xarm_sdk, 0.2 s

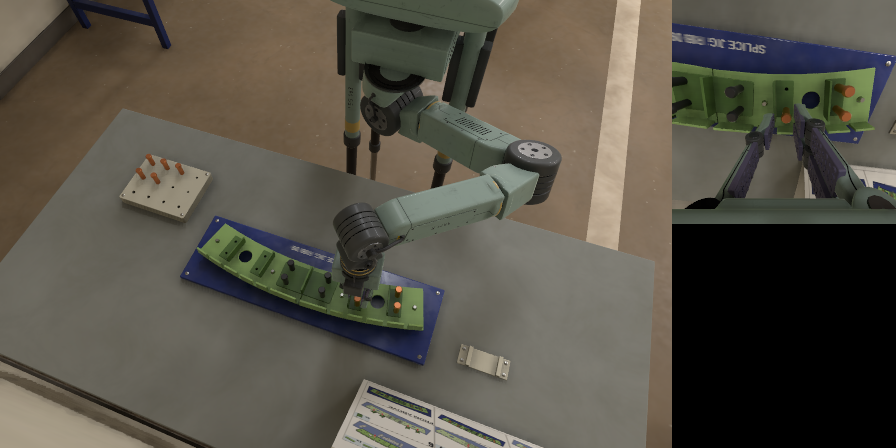R 662 70 955, 1 -1 -100, -13 99 -2, 24. Base. Camera 985 176 1823, -45 -20 -87, -36 93 -3
arm.set_servo_cartesian([662.5, 69.7, 954.7, -179.1, 0.4, -172.7])
arm.set_gripper_position(173)
base.move(0.0, 0.0, 0.0)

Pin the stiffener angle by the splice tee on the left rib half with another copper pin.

arm.set_servo_cartesian([649.5, 31.9, 968.7, -179.2, 0.3, -172.7])
arm.set_gripper_position(169)
base.move(-0.1, 0.0, 0.0)
